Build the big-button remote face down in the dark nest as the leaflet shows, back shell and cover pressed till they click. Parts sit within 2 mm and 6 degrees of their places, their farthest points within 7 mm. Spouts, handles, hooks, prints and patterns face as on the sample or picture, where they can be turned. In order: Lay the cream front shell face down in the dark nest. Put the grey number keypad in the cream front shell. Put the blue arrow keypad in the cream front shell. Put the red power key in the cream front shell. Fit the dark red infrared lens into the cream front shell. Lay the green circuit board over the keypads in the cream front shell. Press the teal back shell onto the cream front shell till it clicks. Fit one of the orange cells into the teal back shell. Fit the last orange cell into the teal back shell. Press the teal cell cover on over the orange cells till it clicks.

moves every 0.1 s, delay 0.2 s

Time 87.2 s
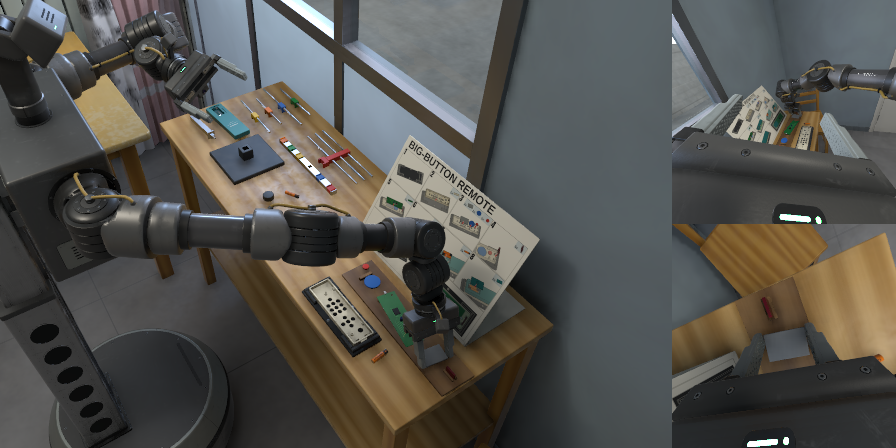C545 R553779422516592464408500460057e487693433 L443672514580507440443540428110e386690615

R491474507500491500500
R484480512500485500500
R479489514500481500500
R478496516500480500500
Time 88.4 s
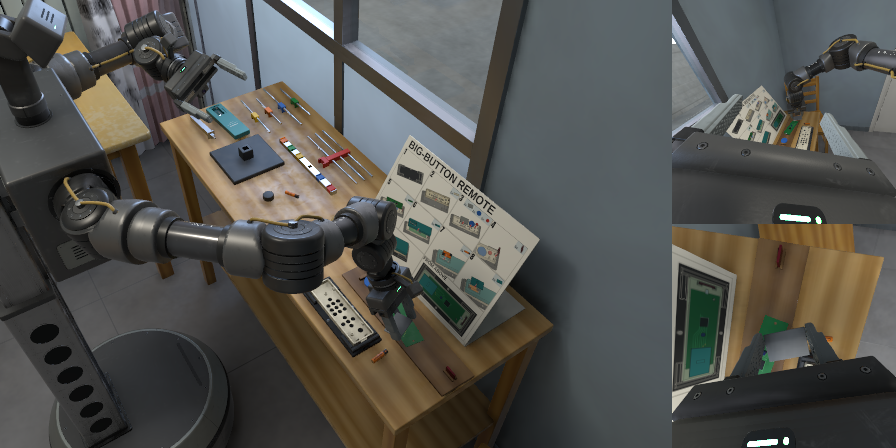C545 R535767436534592479447500415057e482676406 L443672514580507440443540428110e386690615

R478500516501480500500e494508483
R479500516501480500500
R479500516500480500500
R479500517500479500500
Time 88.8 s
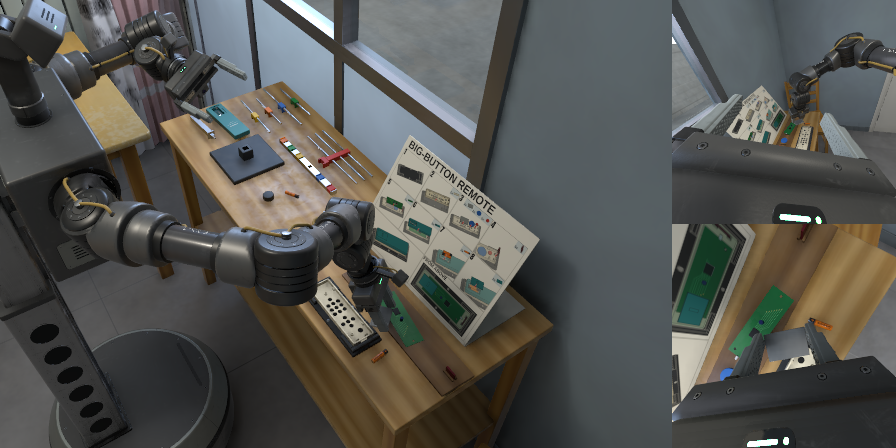C545 R527767442538592489473500404057e479676400 L443672514580507440443540428110e386690615

R478500516500480500500
R479500516500480500500
R479500516500480500500
R479500516500479501500
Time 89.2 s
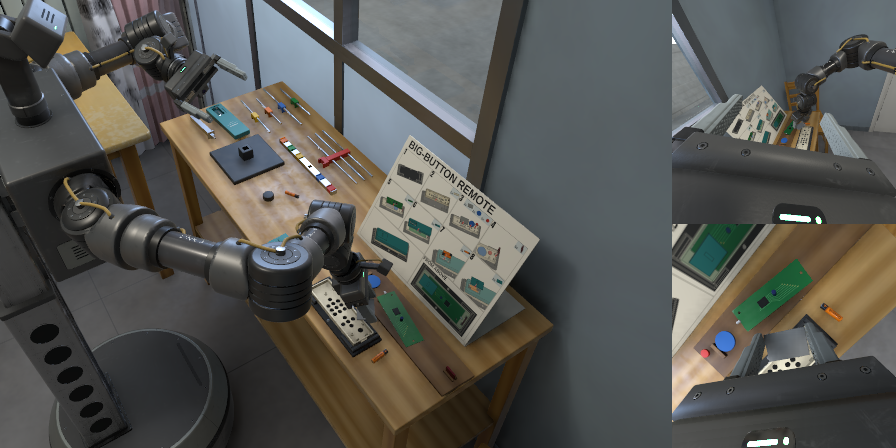C545 R519767449539592500501500400057e477678395 L443672514580507440443540428110e386690615

R479500516500479501500
R479501516500479500500
R479504516501480500500e497500495
R480508515501481500500e499502498
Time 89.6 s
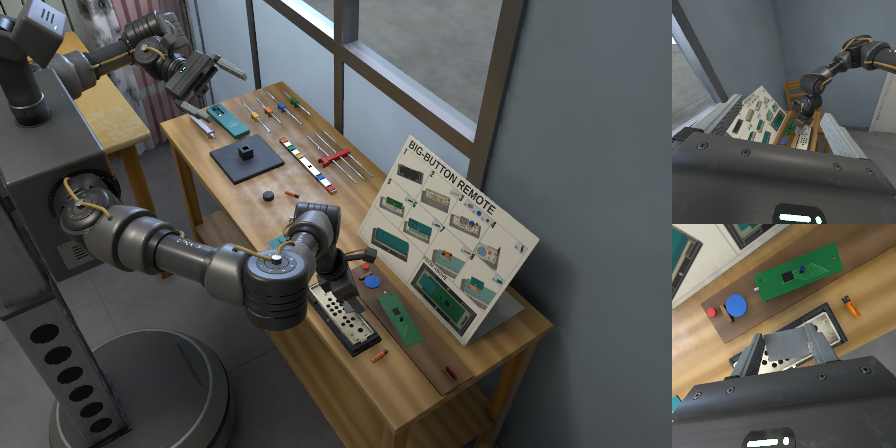C545 R510767455537592511529499404057e476679392 L443672514580507440443540428110e386690615

R485513511500486500500e500506499
R491516507500492500500
R497512503
R499505501
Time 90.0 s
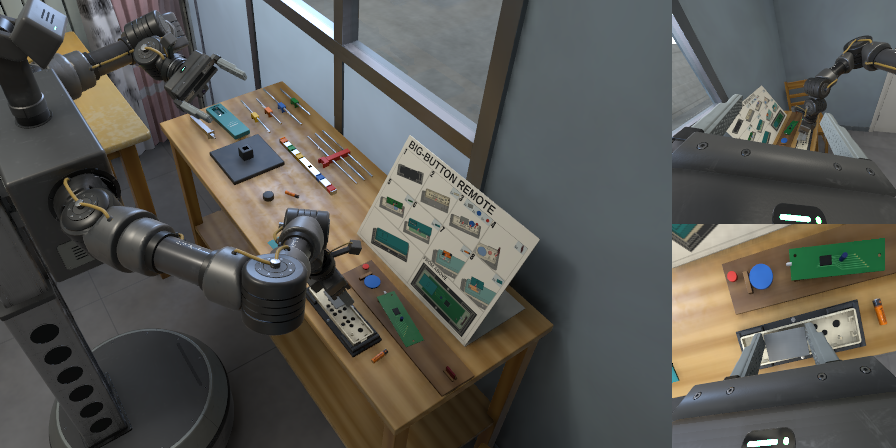C545 R503770461534592520552499415057e475680391 L443672514580507440443540428110e386690615

hold
hold
hold
R500503500
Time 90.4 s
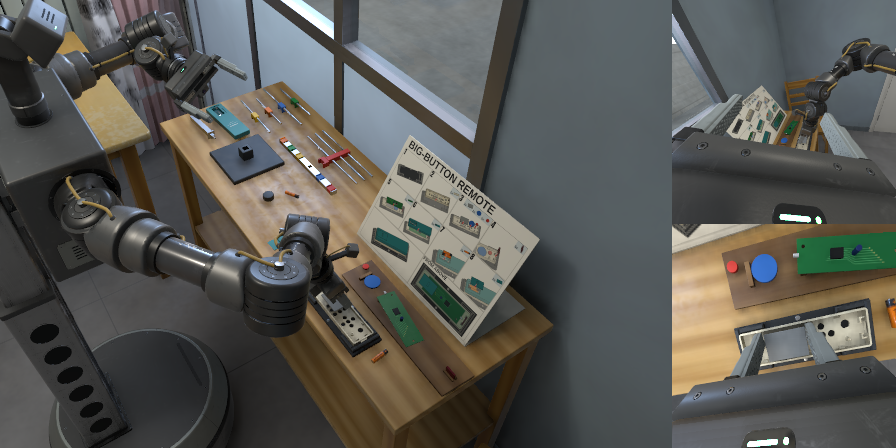C545 R502773462533592521555500416057e476682391 L443672514580507440443540428110e386690615

R500506500
R500509500
R500510500
R500509500
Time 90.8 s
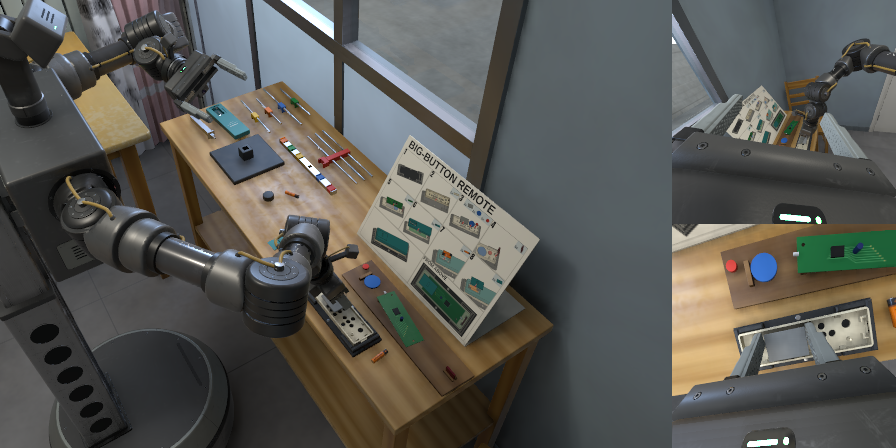C545 R502774462533592521554500416057e476683392 L443672514580507440443540428110e386690615

R499506500
R500503500
hold
hold
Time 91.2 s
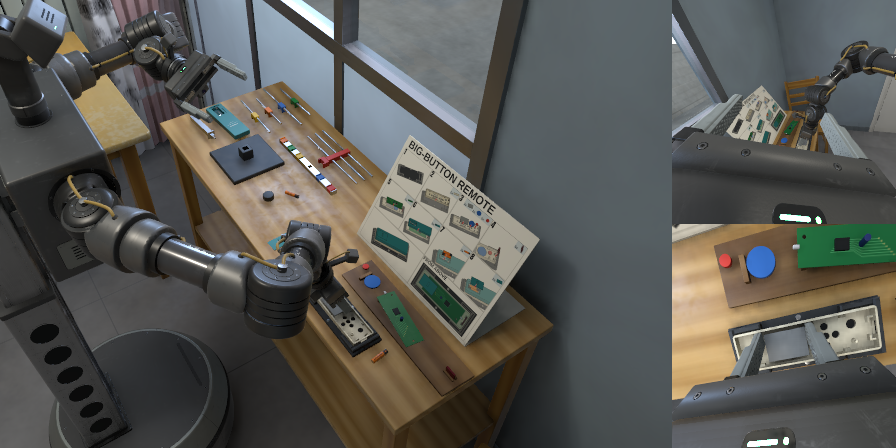C545 R502778462533592521554500416057e476685392 L443672514580507440443540428110e386690615

hold
R499499500500500500505
hold
hold
R500500500
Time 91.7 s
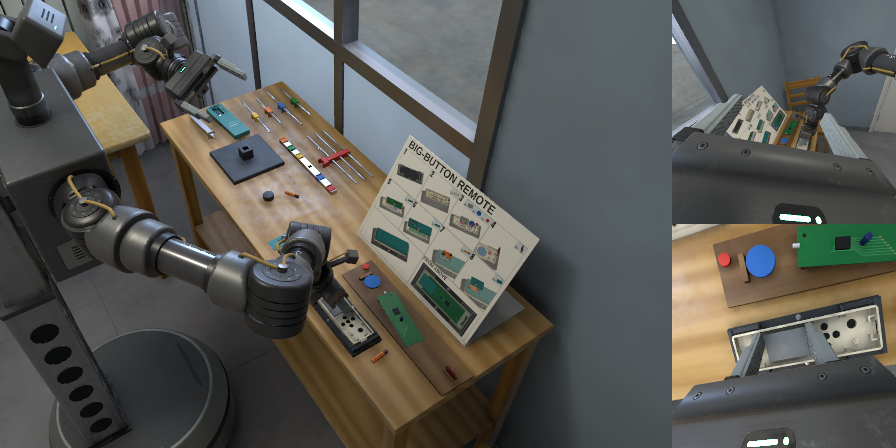C545 R502778462533592521554499416057e476685392 L443672514580507440443540428110e386690615

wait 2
R500495500
R500489500
R503480502500503500500
R506475505500507500491
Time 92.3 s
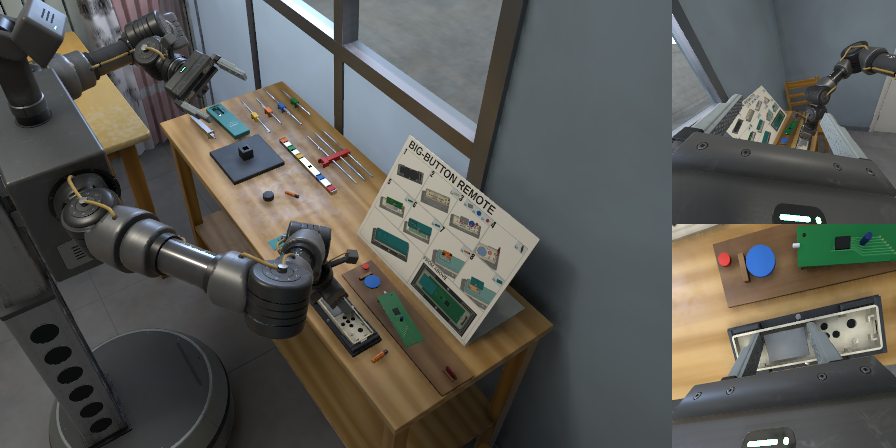C545 R502778462533592521554500416062e476685392 L443672514580507440443540428110e386690615

R510479508500513500500
R513488511500518501500e512485528
R516495512499520501500
R517498512499520501500
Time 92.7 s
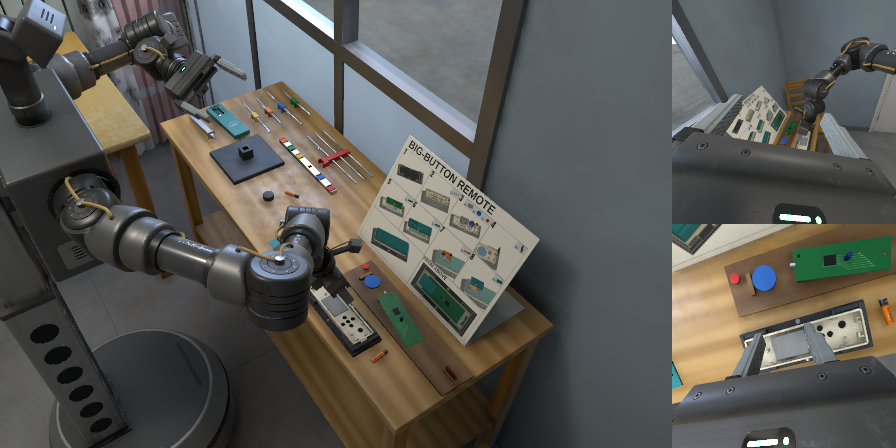C545 R504769463535592518546500411053e477680394 L443672514580507440443540428110e386690615

R516499511499520501500
R516500511500520501500
R516500512500520500500
R516500512500520500500
